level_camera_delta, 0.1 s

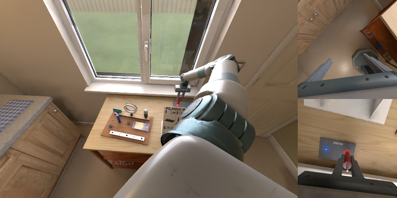R 294 766 711, 0 100 0, -100 0 3, 24. L -528 614 -82, 0 100 0, 63 0 78, 128. Base. Head -51 47. Camera 1670, 0 73 68, 100 0 0

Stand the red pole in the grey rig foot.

R501513503500478499476 L500500500500500500500 B500500500 E500500
